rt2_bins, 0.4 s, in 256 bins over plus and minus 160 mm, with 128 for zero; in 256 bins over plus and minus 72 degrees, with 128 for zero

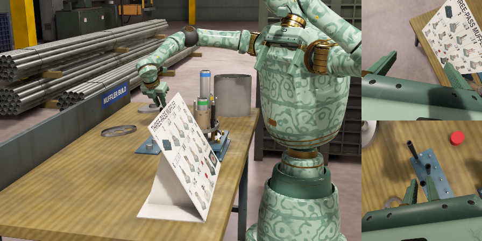R 529 -324 118, -40 -36 -84, -68 73 0, 20. L 443 448 388, 50 16 -85, 30 -95 0, 110. Base. Camera 1129 1540 602, -33 -90 -28, -94 35 -1

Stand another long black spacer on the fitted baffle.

0 128 128 117 128 128 128 208 128 128 128 128 128 128 0 128 128 128
